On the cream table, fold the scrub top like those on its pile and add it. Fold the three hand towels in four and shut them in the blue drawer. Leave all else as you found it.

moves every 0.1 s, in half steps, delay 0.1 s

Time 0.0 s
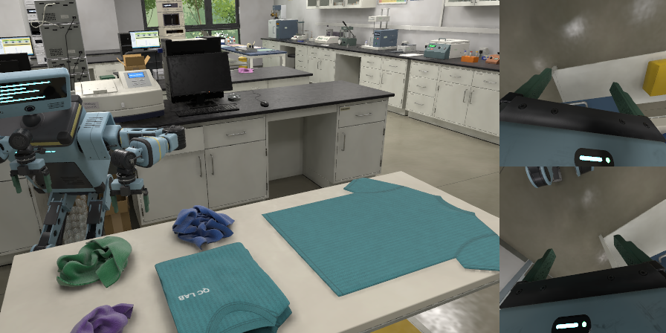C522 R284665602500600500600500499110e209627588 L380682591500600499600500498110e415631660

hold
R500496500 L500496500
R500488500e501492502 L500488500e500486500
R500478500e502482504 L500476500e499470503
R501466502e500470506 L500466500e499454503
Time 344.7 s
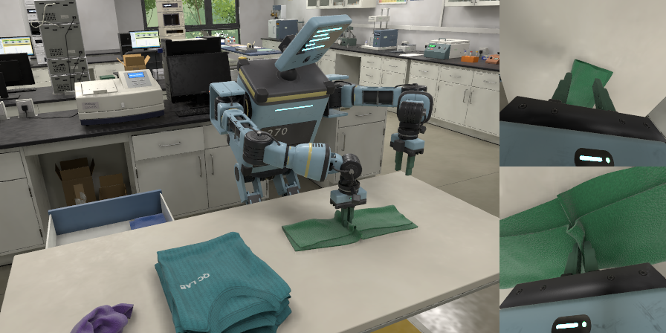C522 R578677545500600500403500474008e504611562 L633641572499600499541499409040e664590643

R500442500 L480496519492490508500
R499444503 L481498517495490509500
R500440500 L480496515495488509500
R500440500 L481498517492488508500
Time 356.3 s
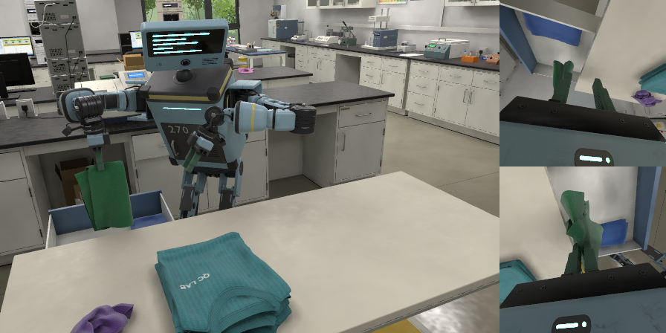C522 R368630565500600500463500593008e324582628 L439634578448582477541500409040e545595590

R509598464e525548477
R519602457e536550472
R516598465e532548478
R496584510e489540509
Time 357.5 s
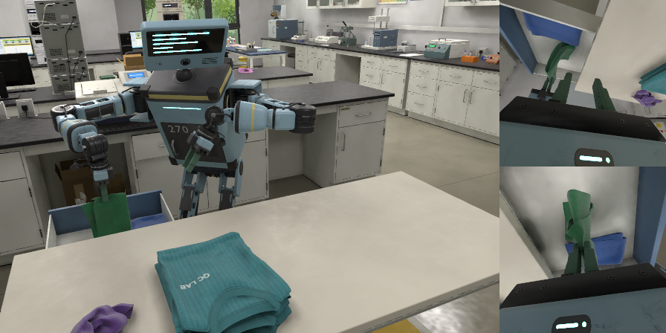C522 R360667583500600500463500593008e310601641 L439634579448582476541500409040e545595590

hold
hold
hold
hold
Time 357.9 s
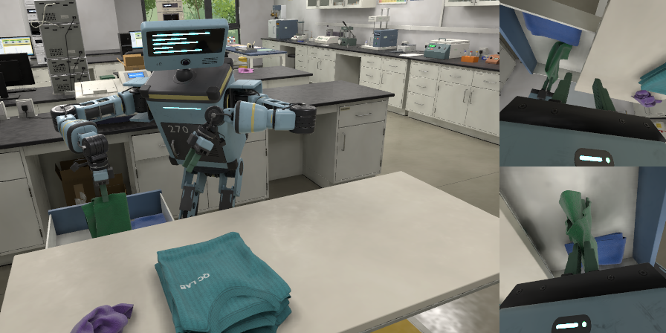C522 R360667583500600500463500593008e310601641 L439634578448582476541500409040e545595590

hold
hold
hold
hold
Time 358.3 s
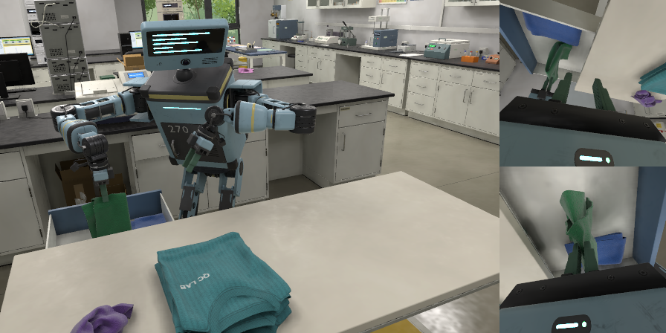C522 R360667583500600500463500593008e310601641 L439634578448582476541500409040e545595590

hold
hold
hold
hold
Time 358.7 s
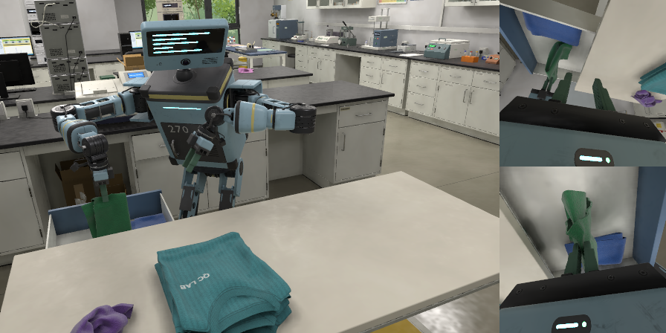C522 R360667583500600500463500593008e310601641 L439634578448582476541500409040e545595590

hold
hold
hold
hold
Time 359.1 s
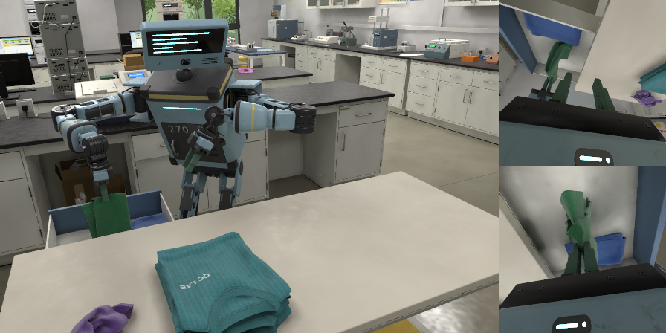C522 R360667583500600500463500593008e310601641 L439634578448582476541500409040e545595590

hold
hold
hold
hold
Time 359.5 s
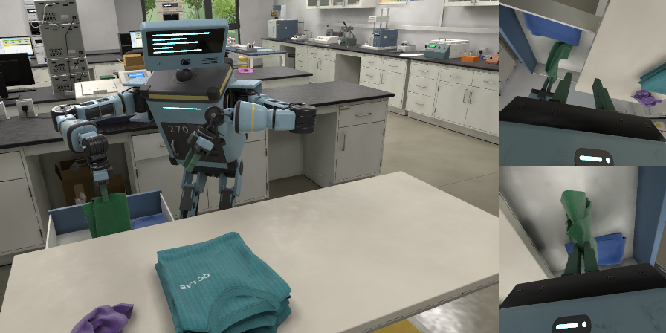C522 R360667583500600500463500593008e310601641 L439634578448582476541500409040e545595590

hold
hold
hold
hold
hold
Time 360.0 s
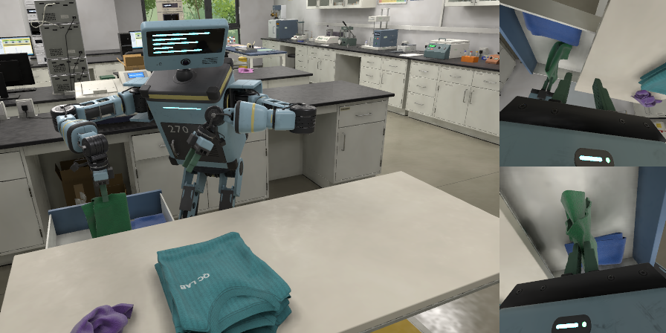C522 R360667583500600500463500593008e310601641 L439634578448582476541500409040e545595590

R498520505
R495542513
R494552516e495518509
R493548514e495514509
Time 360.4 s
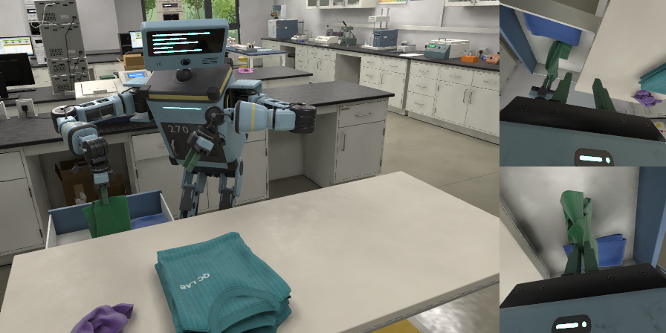C522 R359671584500600500463500593008e310603642 L439634578448582476541500409040e545595590

R494550516
R494546516
R496528510
hold
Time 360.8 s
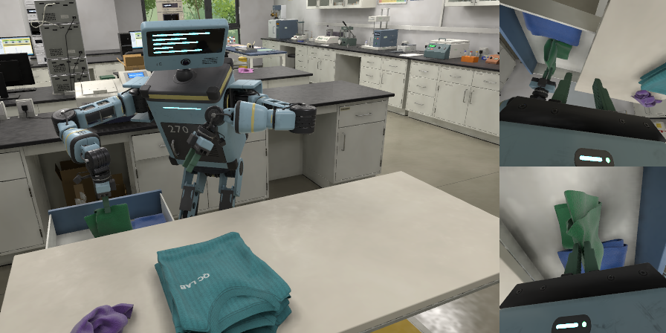C522 R358682587500600500463500593008e309607644 L439634578448582476541500409040e545595590

hold
hold
hold
hold
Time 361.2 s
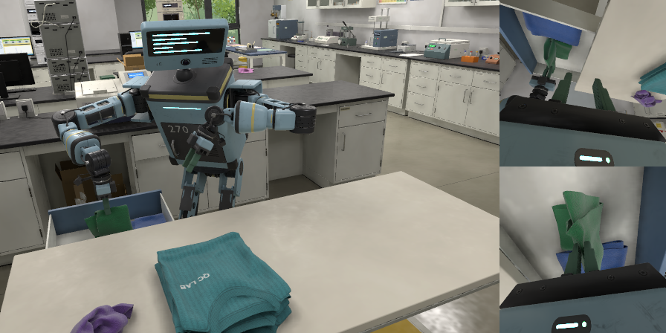C522 R358683588500600500463500593008e308607644 L439634578448582476541500409040e545595590

hold
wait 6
R491504521501502497500
R483508542502502495500
R478510552502502495500
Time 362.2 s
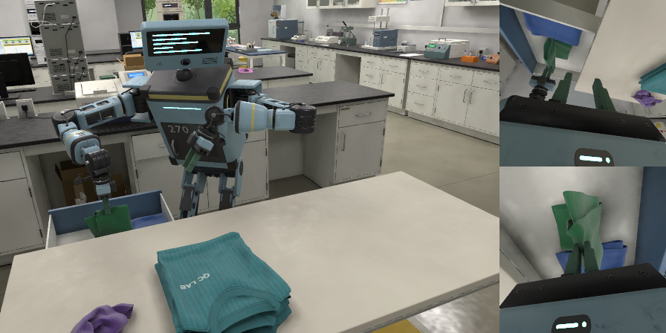C522 R357683589501600501463500593008e307607645 L439634578448582477541500409040e545595590

R478510552502500495500
R478510552502500495500
R479510550502502495500
R479518550503502492500
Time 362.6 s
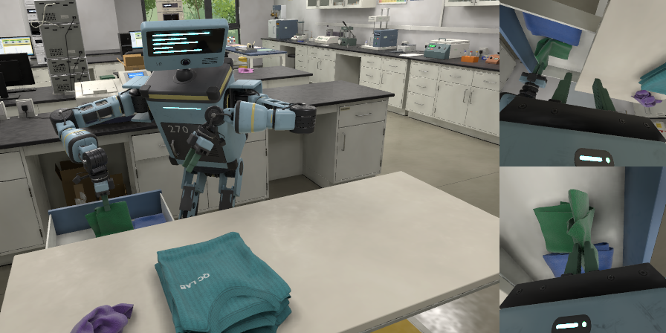C522 R353685601505600502463500593008e301608656 L439634578448582476541500409040e545595590

R479526548503502492500
R481530547503500492500e483502542
R481530547505500491500e485500541
R481530547505502491500
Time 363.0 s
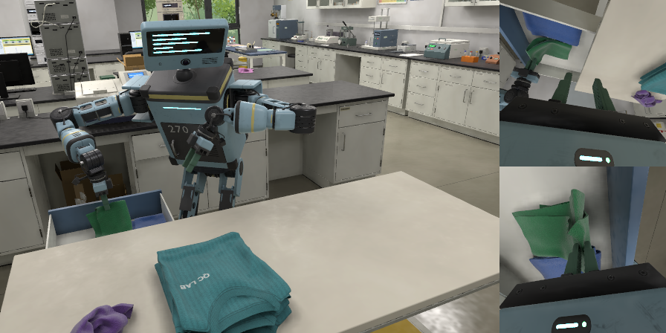C522 R348691612510599504463500593008e297609666 L439634578448582477541500409040e545595590

R482528544503502492500
R490518528
R495506509
hold
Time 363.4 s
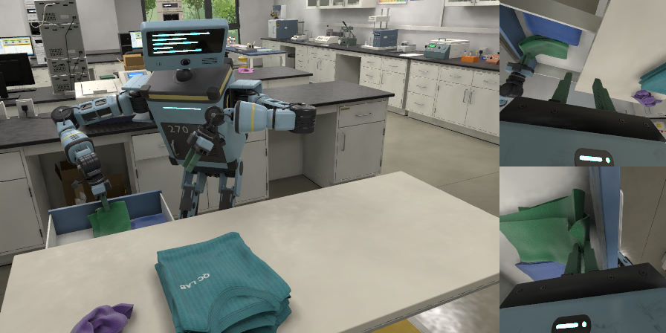C522 R345696620516599506464500593008e295610674 L439634578448582476541500409040e545595590

hold
hold
R503512497502500504500
R503524492506500508500
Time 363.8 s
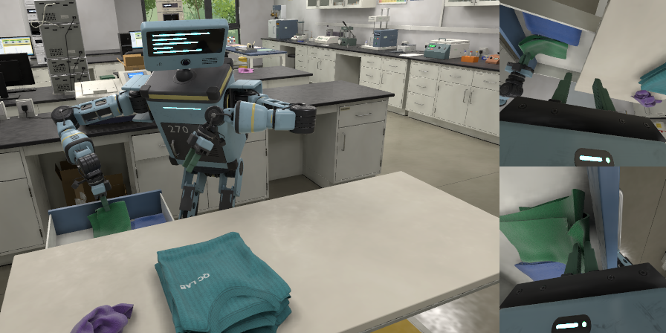C522 R345696620516599506464500593008e295610674 L439634578448582476541500409040e545595590

R505530491507500512500
R504530490505500513500
R503530492505500513500
R503528492503500512500
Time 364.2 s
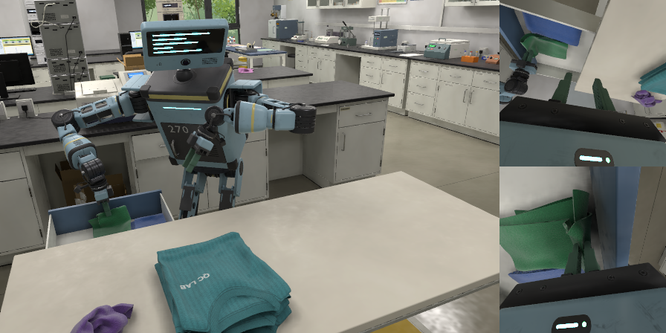C522 R346702618508599510463493593008e297613667 L439634578448582476541500409040e545595590

R508526482497500508500
R513524469489500505500
R515522463484502504500
R514520466484502504500
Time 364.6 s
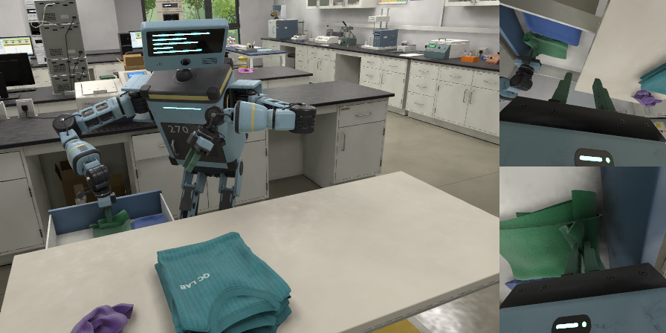C522 R347708614502600508463493593008e301617661 L439634578448582476541500409040e545595590

R509512479
R503504492496500500500
hold
hold
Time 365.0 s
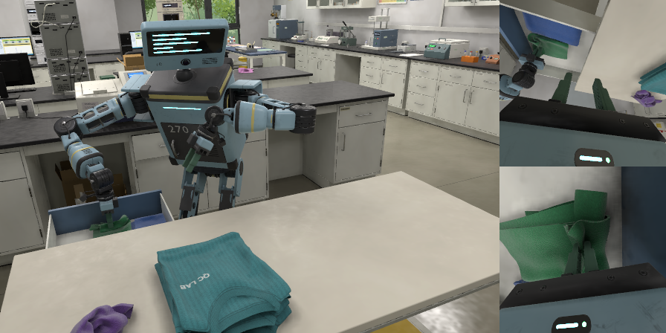C522 R349710610500600501464499593008e302619659 L439634578448582476541500409040e545595590

R500510500e502498495
R499516498
R499512498
hold
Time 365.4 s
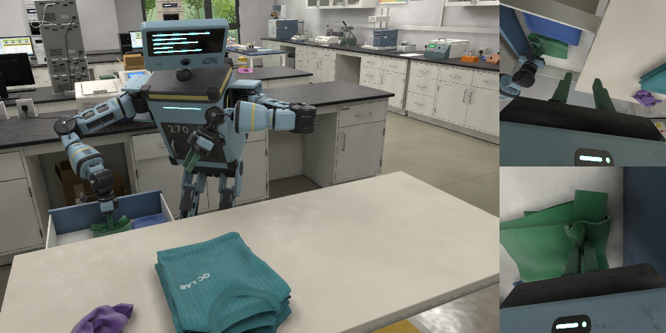C522 R349712609500600501463499593008e303619658 L439634578448582476541500409040e545595590

hold
R501504493
R505504485
R506502482
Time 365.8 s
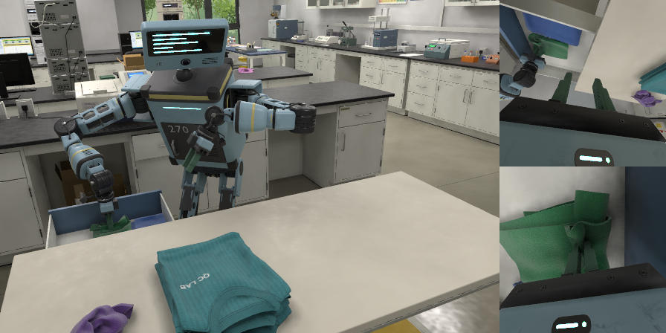C522 R350712609500600501464499593008e303619658 L439634578448582476541500409040e545595590

R506502478
R513504462
R520504449
R523502441
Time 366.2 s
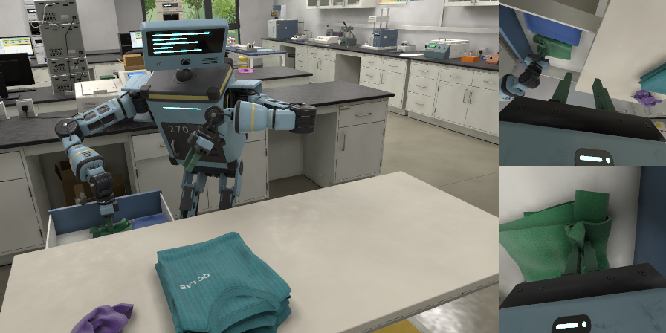C522 R352712602500600501463499593008e305620654 L439634579448582476541500409040e545595590

R523502441
R523504441
R521504441
R523504441
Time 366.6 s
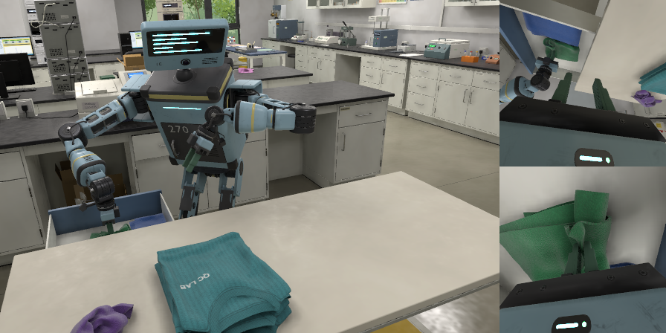C522 R356712590500600501463499593008e312622645 L439634578448582476541500409040e545595590

R523504441
R523504441
R520504444
R513504464
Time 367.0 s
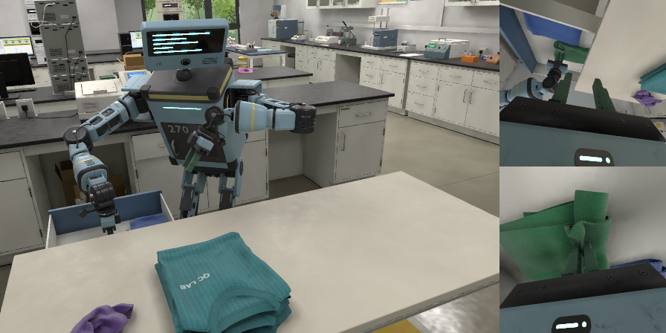C522 R361712577500600501464499593008e321624636 L439634578448582476541500409040e545595590

Re509496490
hold
hold
R494486516
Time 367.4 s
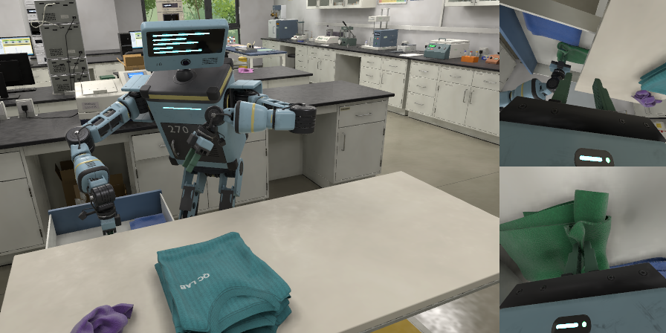C522 R362712574500600501463499593008e324623633 L439634578448582476541500409040e545595590

R489466531
R485458537
R484458539
R480468551
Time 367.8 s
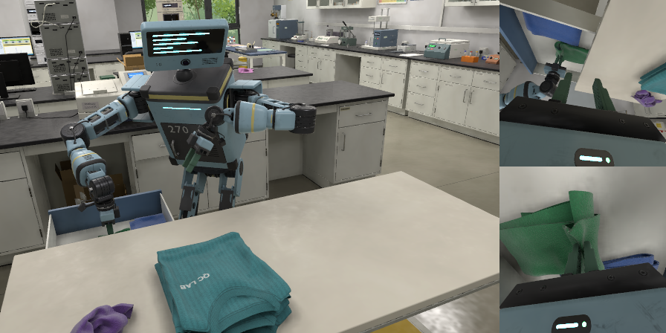C522 R360705581500600500463500593008e318620637 L439634578448582476541500409040e545595590

R477482564
R473490570
R472492572
R467504583e458486561
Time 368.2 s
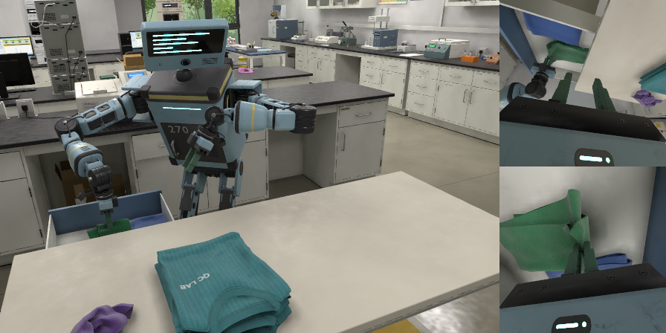C522 R355701594500600500464500593008e309616647 L439634578448582477541500409040e545595590

R463520593
R460526597
R463526593
R476514557
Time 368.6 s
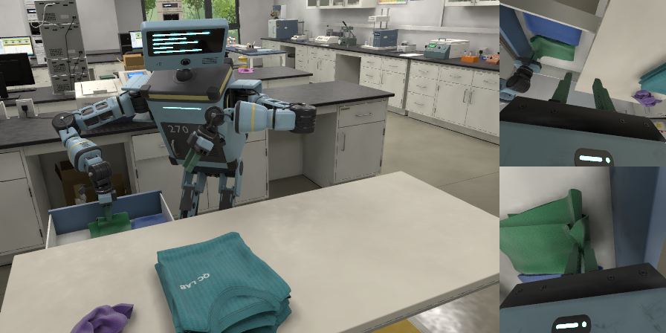C522 R347704614500600500464500593008e300615662 L439634578448582477541500409040e545595590

hold
R500500500
hold
hold
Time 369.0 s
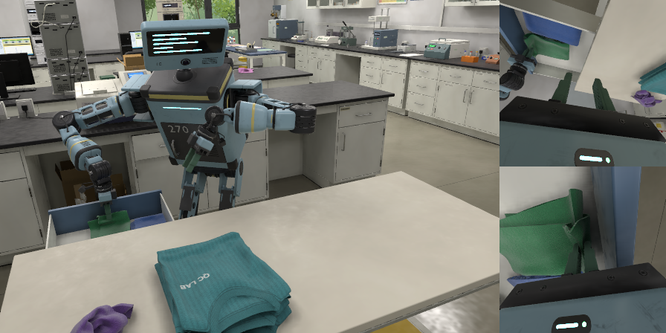C522 R345706619500600500463500593008e297614669 L439634578448582476541500409040e545595590

R506468482
R513436464
R517422456
R517422458e505468470
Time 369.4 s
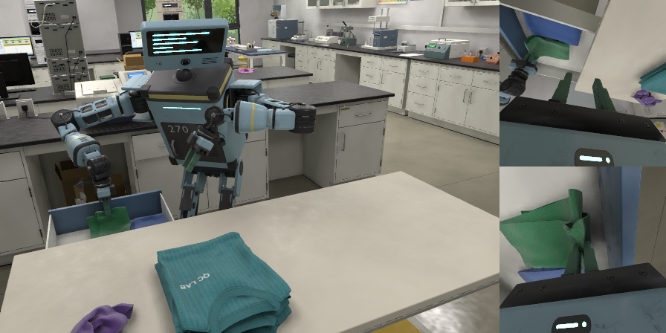C522 R347697614500600500464500593008e297612667 L439634578448582476541500409040e545595590

R515424459e507466469
R514424460
R514424455
R513424453
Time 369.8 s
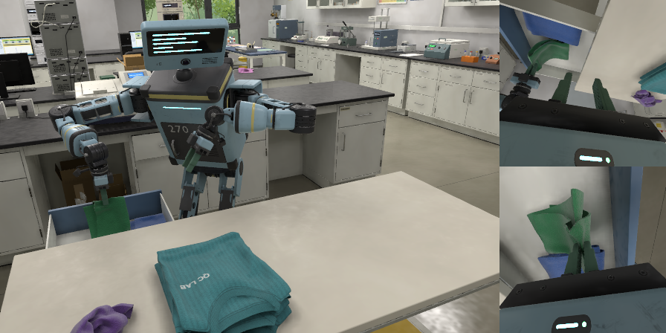C522 R350680605500600500464500593008e299605661 L439634578448582476541500409040e545595590

R512424452
R511424452
R511424452e518464464
R511428454500502500500e519462466
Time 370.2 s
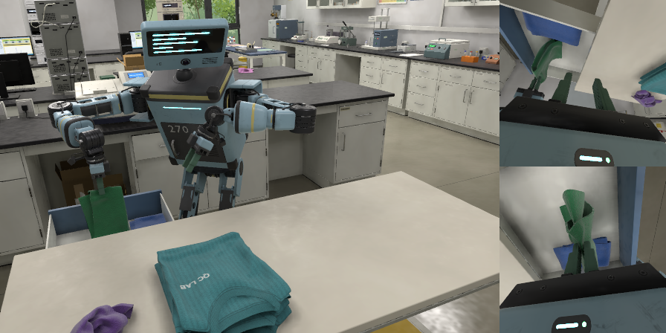C522 R352663595500600500464500593008e301600653 L439634578448582476541500409040e545595590

R507450469500514500500
R502476484500528500500
R500490494500534500500
R498490494500536500500
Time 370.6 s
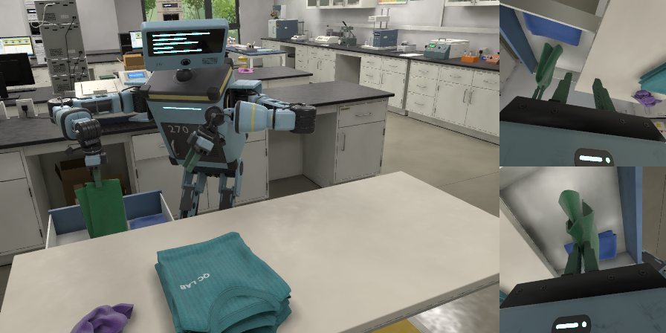C522 R354654589500600500476500597008e304594648 L439634578448582476541500409040e545595590

R500490494500536500500
R500490494500536500500
R500490494500536500500
R500490494500536500500
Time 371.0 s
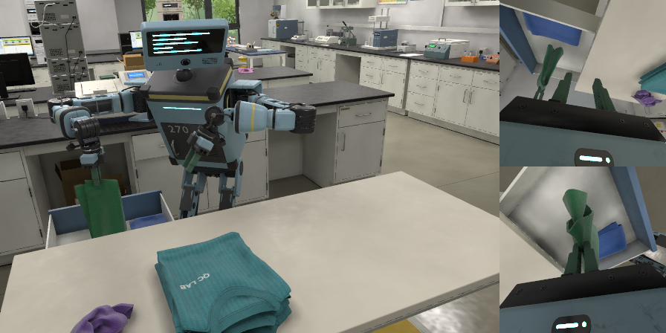C522 R353652587500600500503500600008e305594648 L439634578448582476541500409040e545595590

R500490494500536500500
R500490494500536500500e503490497
R500490494500536500500e503488497
R500490494500534500500
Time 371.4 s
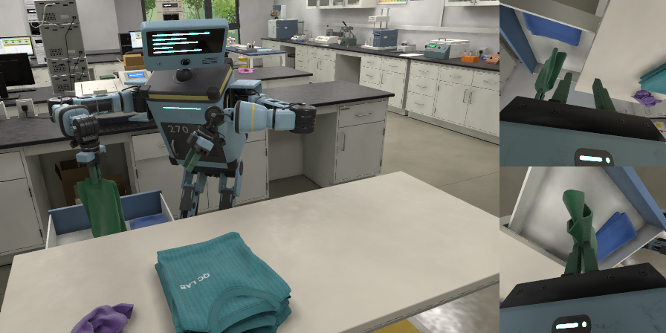C522 R353650586500600500529500596008e305593647 L439634578448582476541500409040e545595590

R500490494500534500500
R500490494499536498500
R500490494499536498500
R500490494502536499500
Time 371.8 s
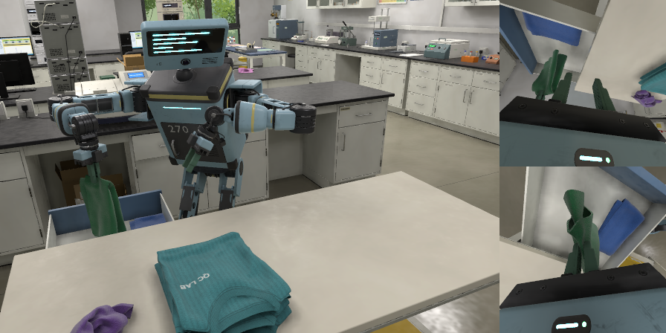C522 R353648585500600500553500585008e306592646 L439634578448582476541500409040e545595590

R501494493502536499500
R501498493500536500500
R503500492500534500500
R503500492500534500500e507492491
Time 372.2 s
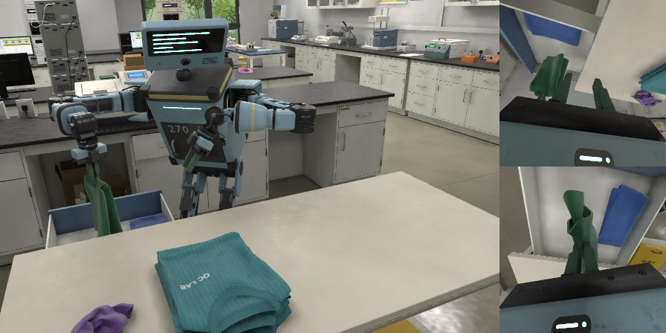C522 R353647583500600500571500571008e307591645 L439634578448582476541500409040e545595590

R503500492500536500500
R501498493500536500500
R504498494500536500500
R504500494500534500500
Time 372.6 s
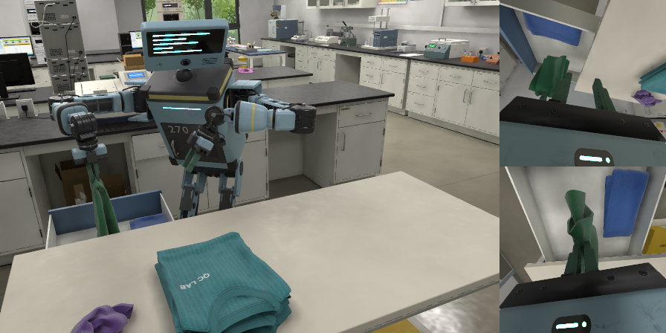C522 R354647581500600500588500547008e308590644 L439634578448582476541500409040e545595590

R503500492500536500500
R503500492499536498500
R503500492499534498500
R503500492500534500500
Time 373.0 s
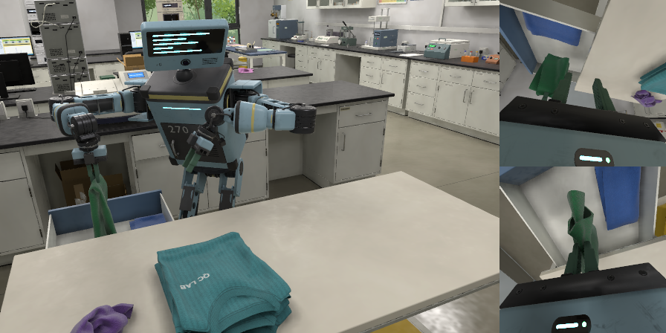C522 R355647580500600500597500523008e309591643 L439634578448582476541500409040e545595590

R503500492502536499500e506494493
R501500493502536499500
R503498492500536500500
R503498492500536500500
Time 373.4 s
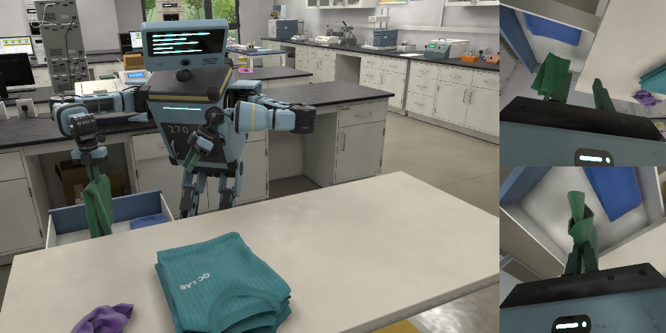C522 R355647578500600500600500500008e310590641 L439634578448582476541500409040e545595590

R503500492500534500500
R503500492500536500500
R503500492500536500500
R503500492499536498500
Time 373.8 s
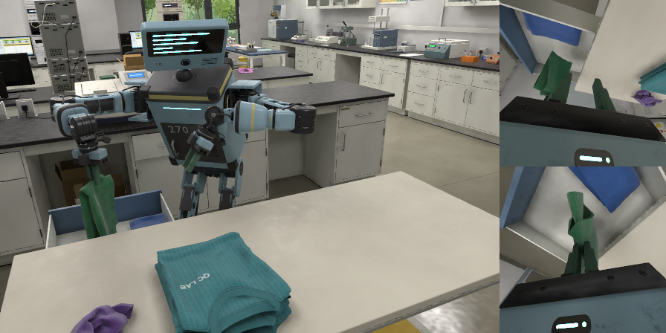C522 R356647576500600500596500471008e311590640 L439634578448582476541500409040e545595590

R505502491499534498500e505494496
R507502486500534500500
R508502484500536500500
R509506485502536499500
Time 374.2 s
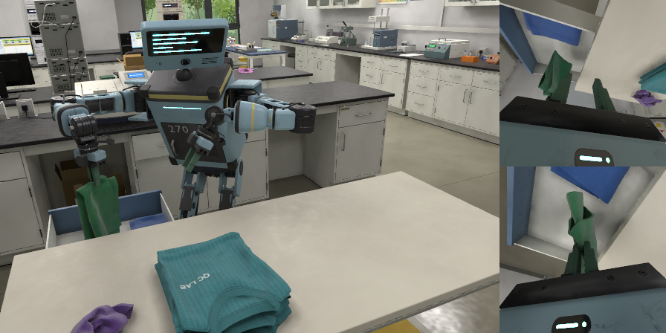C522 R357647574500600500585500448008e312590638 L439634578448582476541500409040e545595590

R509502485500536500500
R509502485500536500500
R506502484500536500500
R506504484500534500500
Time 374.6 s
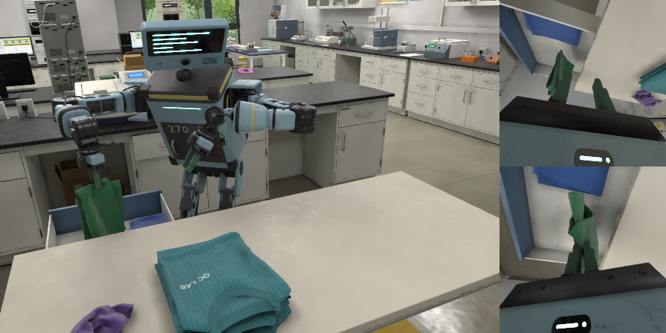C522 R359648571500600500568500427008e315591635 L439634578448582476541500409040e545595590

R509504485500534500500
R509504485499536498500e512494488
R508502484499536498500e512494488
R506502484500534500500
